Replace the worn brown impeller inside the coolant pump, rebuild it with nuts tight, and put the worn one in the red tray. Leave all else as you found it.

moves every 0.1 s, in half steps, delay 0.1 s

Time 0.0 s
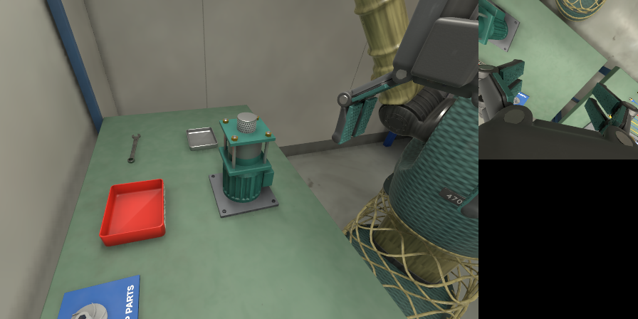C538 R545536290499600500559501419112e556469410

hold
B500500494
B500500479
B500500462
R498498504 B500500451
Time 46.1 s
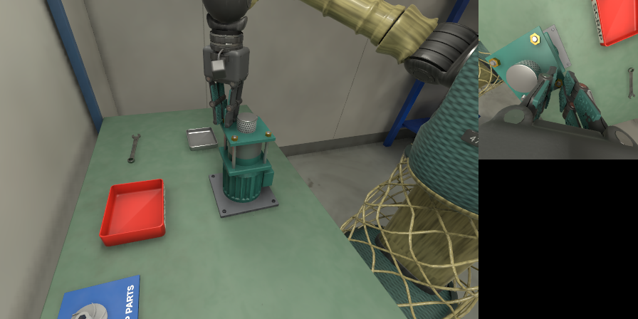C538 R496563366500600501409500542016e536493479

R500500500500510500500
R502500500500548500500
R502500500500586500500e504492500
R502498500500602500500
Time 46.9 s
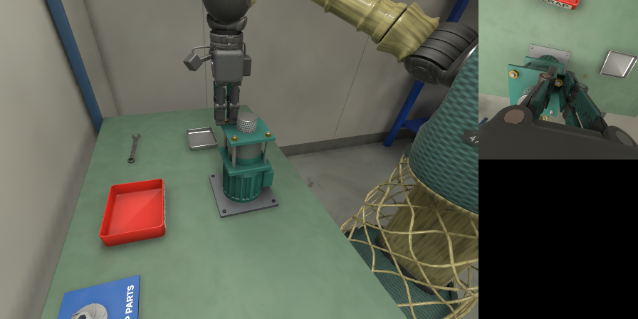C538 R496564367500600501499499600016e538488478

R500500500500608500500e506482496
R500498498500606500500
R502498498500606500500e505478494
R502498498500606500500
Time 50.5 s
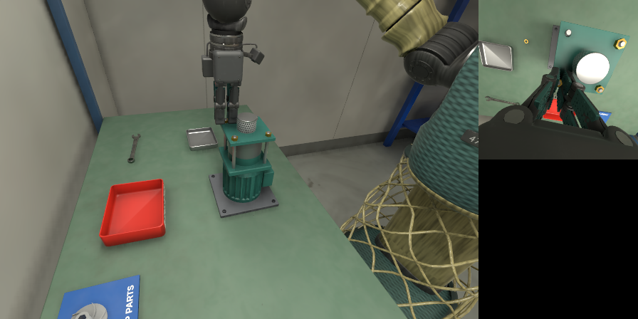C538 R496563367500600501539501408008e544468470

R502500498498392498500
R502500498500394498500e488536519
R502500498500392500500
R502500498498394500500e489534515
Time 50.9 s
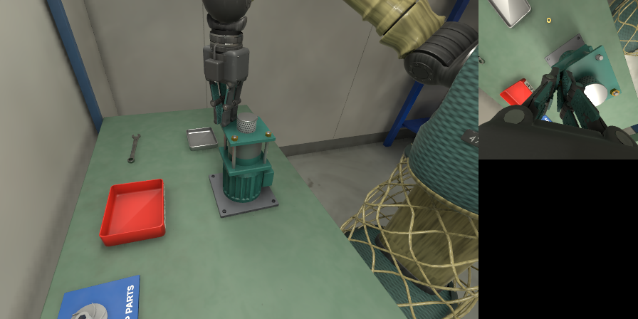C538 R496563367500600501593501464008e542475474

R502500498498394500500
R502500498500394498500e489532513
R502500498500392500500
R502500498500394500500
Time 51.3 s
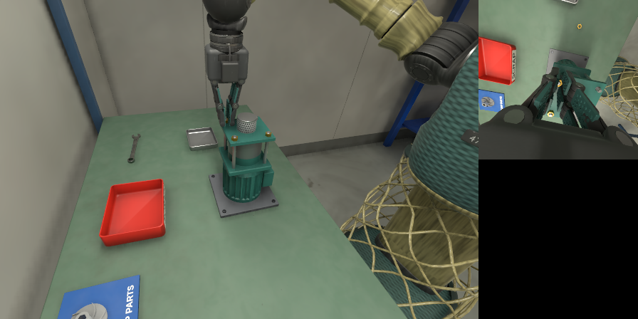C538 R496563367500600501591500541008e540481476

R502500498500394500500e493526509
R502498498500392498500
R502498498500394498500e493526509
R502498498498394498500
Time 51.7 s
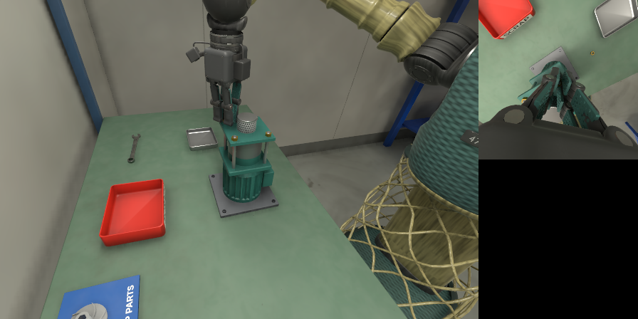C538 R496563367500600501534499594008e538486478

R502498498498394500500
R502498498498394500500e495522506
R502498498500394500500
R502498498500394500500e494518504
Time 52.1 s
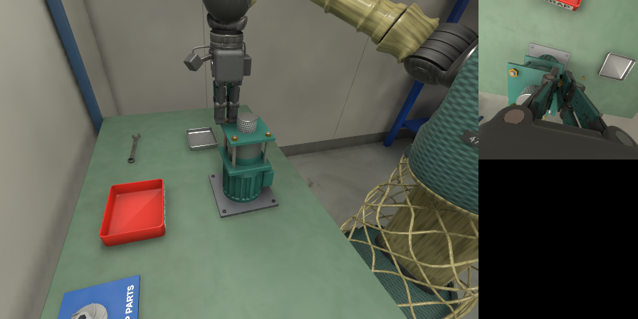C538 R496563367500600501457499590008e537490479

R502498498500394500500
R502498498500398498500e494520504
R502498498500434498500
R502498498500474500500
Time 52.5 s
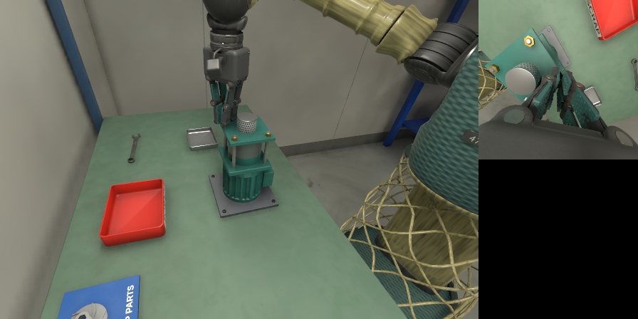C538 R496563367500600501410500544008e536494479

hold
hold
R502498498500500500510
R502498498500500500508
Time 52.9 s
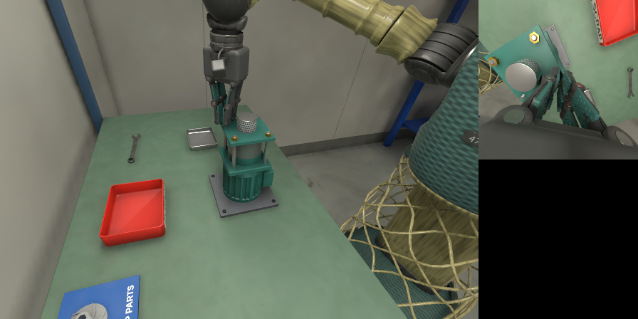C538 R496563367500600501409499542013e536494479

hold
R500500500
R500500500500522500500
R500500500500562500500
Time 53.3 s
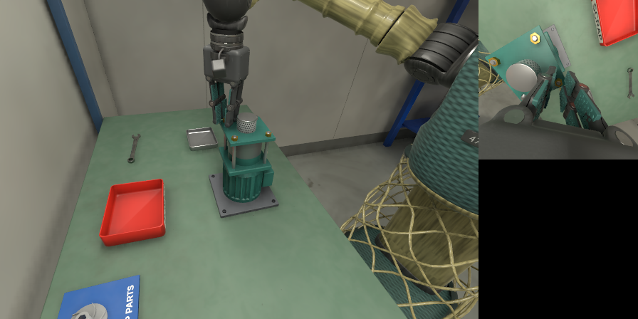C538 R496563367500600501412499547018e536493479

R502500500500592500500e504488500
R502498498500604500500
R500500500500608500500e506482498
R500498500500606500500
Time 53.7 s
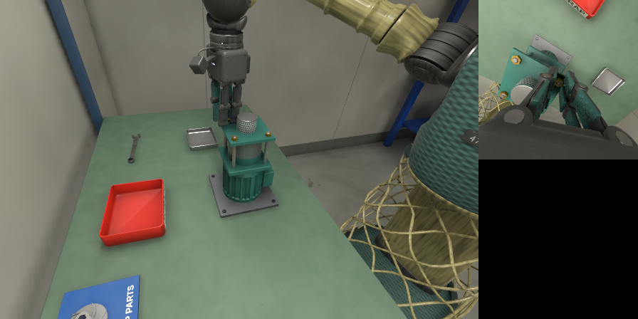C538 R496563367500600501467499594016e537490479

R502500498500606500500e504486496
R502498498500606502500
R500500500502606500500e506482496
R500498500500606500500
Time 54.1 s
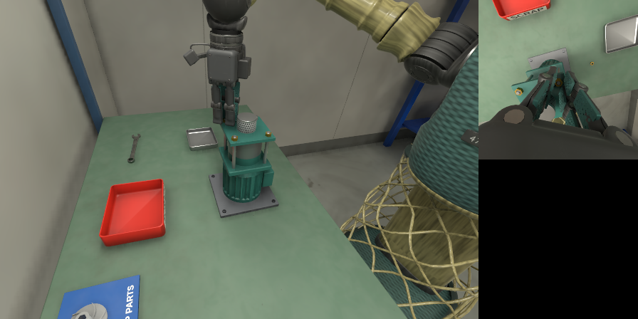C538 R496563367500600501543499590016e538486478

R502500498500608500500e507478493
R502498498500606500500
R502498500502606500500e507474491
R500498500502606500500
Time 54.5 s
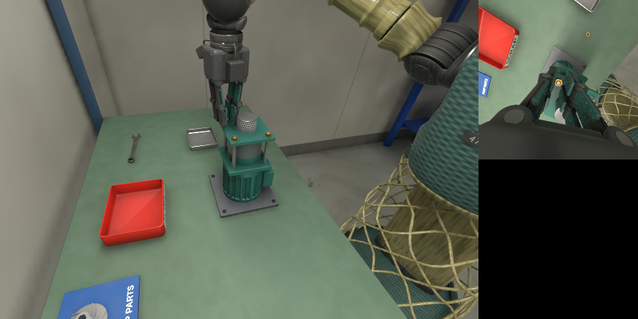C538 R496563367500600501595500532016e540481476

R500500500500606502500e507476491
R502500498500606502500
R502500500500606500500e509474489
R500498498500606500500
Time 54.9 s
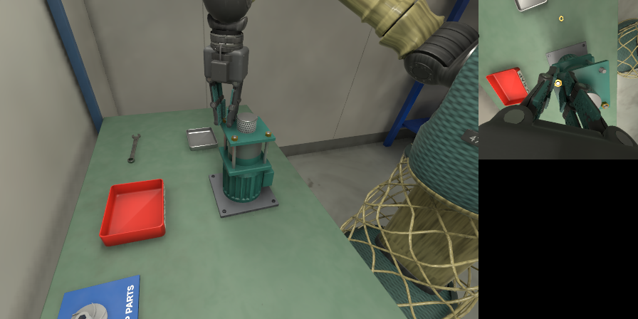C538 R496563367500600500589500455016e542475474

R500498498500606500500e511470485
R502498498500606500500
R502500500500606500500e513468483
R502498500500606500500
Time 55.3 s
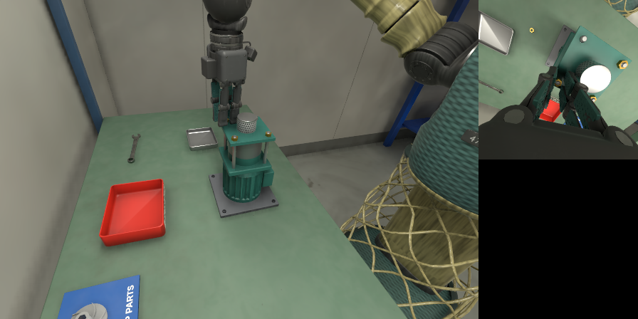C538 R496563367500600500530500405016e544467470

R500498500500606500500e514462477
R500498498502608500500e516460473
R500500498502612500500
R502500500500612500500e521452466
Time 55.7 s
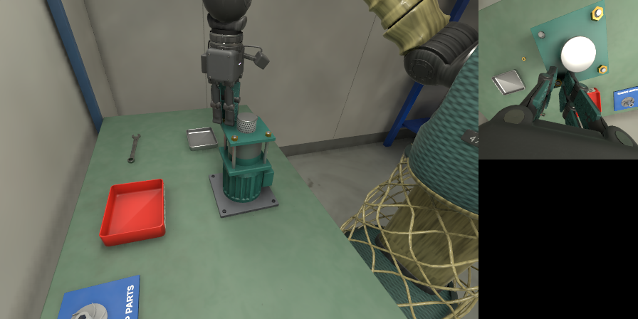C538 R496564367500600501452501413016e548458464

R502496500500596500500
R502498500500556500500e511478483
hold
R500502500500502500500
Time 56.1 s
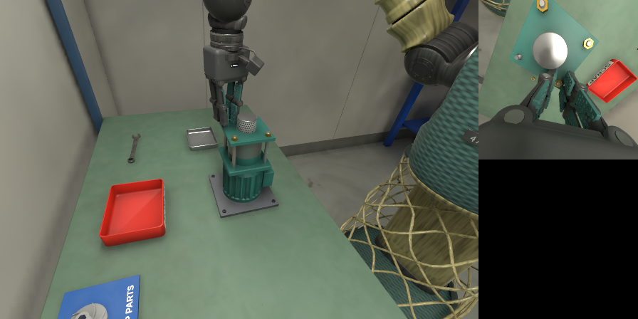C538 R496563367500600501418500443016e551453460

hold
R502500498500500500484
hold
R500500500
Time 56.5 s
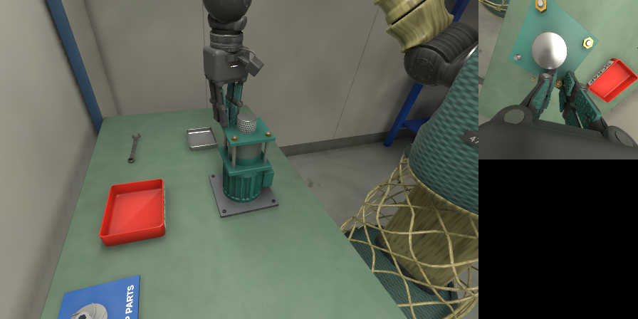C538 R496563367500600501418500443009e551453460

hold
R502498498500486500500
R502498498500444500500e488524521
R502498498500406500500
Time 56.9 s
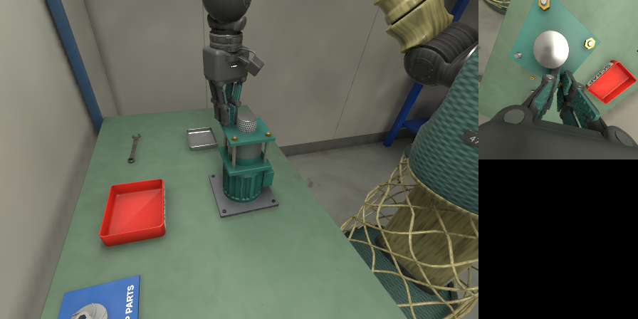C538 R496563367500600501429501430008e550455462

R502498500498390500500e479550538
R502498498498388500500e479554538
R502498498500390500500
R502498498500394500500e482544526
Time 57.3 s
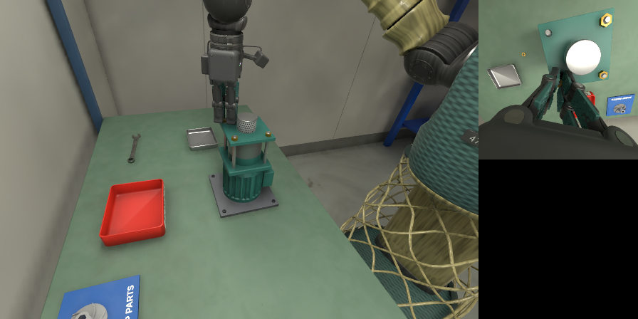C538 R496563367500600501503501400008e546464468

R502498498500394498500
R502498498498394498500e486540521
R502498498498394498500
R502498498500394500500e487534517
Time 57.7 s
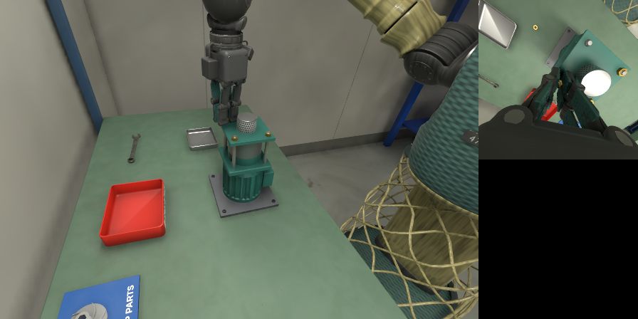C538 R496563367500600501573500432008e543473473

R502498498500394500500
R502498498500394500500e489532515
R502498498498394500500
R502498498498394498500
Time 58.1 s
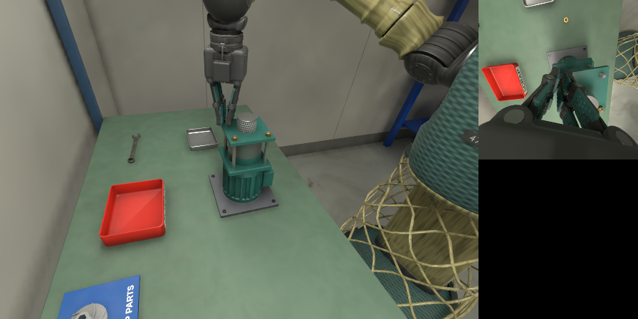C538 R496563367500600501600500504008e540479476

R502498498500392500500e491528507
R502498498500392500500
R502498500500394500500
R502498500500394500500e493524509
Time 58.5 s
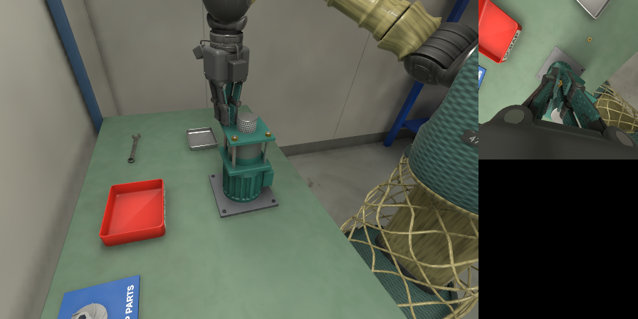C538 R496563367500600501567500575008e539484477

R502498498500394498500
R500498498500394498500e493524507
R502498498498394500500
R502498498498394500500
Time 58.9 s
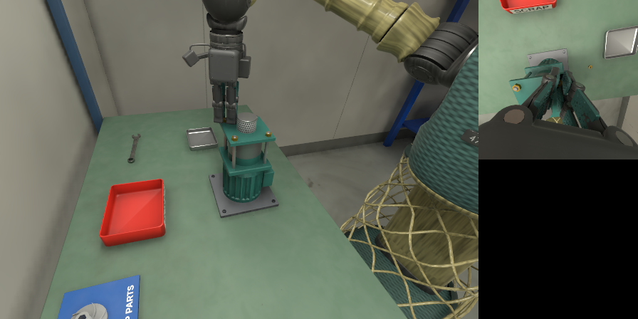C538 R496563367500600501494499600008e537489479

R502498498500394500500e494520504
R500498498500394500500
R500498498500394498500
R500498498500400500500e494518502
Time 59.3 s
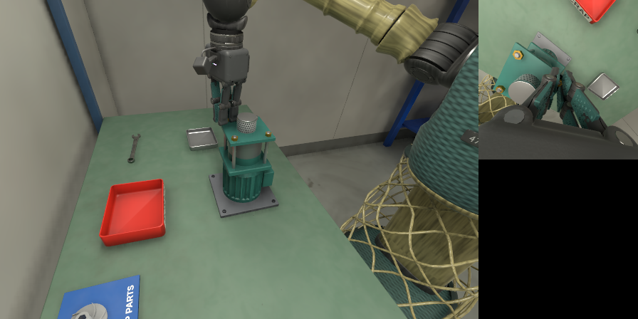C538 R496563367500600501425499566008e536492479

R502498498500438500500
R502498500500478500500
hold
hold
